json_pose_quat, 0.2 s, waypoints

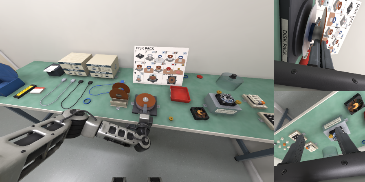R 235 -513 304, 26 -14 -96, 48 88 0, 64. L 443 -52 65, 99 -14 -9, 9 -1 100, 1. Base. Head 0 46. Camera 121 0 534, 70 0 -72, 0 -100 0
{"right": {"position": [0.235, -0.513, 0.304], "rotation": [0.144, 0.246, 0.958, -0.036], "gripper": 0.064}, "left": {"position": [0.443, -0.052, 0.065], "rotation": [0.509, 0.558, 0.484, 0.441], "gripper": 0.001}, "base": [0.000, 0.000, 0.000], "head": [0.000, 0.798]}

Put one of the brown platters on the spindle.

{"right": {"position": [0.234, -0.513, 0.304]}, "left": {"position": [0.442, -0.052, 0.060], "rotation": [0.509, 0.558, 0.485, 0.441], "gripper": 0.000}}
